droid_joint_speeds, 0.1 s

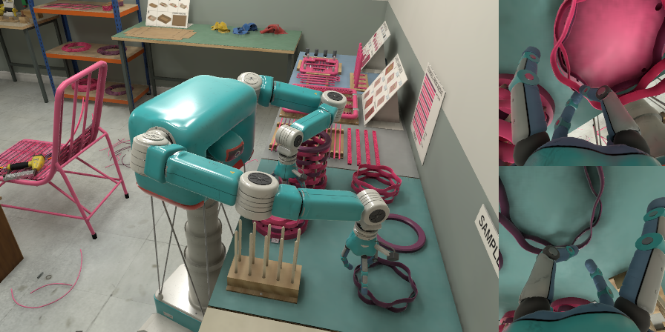R joints 88 20 -83 41 -84 80 12, 605 -118 71, 0 1 -100, -90 -43 0, 19, tips 0 -16 123, 96 0 108, 0 16 123, -96 0 108. L joints 75 40 -75 131 -102 88 31, 290 97 76, 0 -3 -100, 27 -96 3, 0, tips 0 3 122, 76 0 121, 0 -6 122, -76 0 122. Torso joints 417. Base. Camera 680 -919 880, -39 74 -54, 88 47 2

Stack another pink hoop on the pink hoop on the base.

[0.00, -0.01, 0.00, -0.01, 0.00, 0.00, 0.00, 0.85, 0.000, 0.000, 0.000, 0.000, 0.000, 0.000, 0.000, 0.000, 0.000, 0.000, 0.000, 0.000, -0.03, 0.01, -0.02, 0.01, -0.05, -0.01, -0.01, 1.00, 0.000, 0.081, 0.051, 0.010, 0.000, -0.001, 0.000, -0.131, 0.070, 0.000, 0.000, 0.000, 0.001, 0.000, 0.000, 0.00]
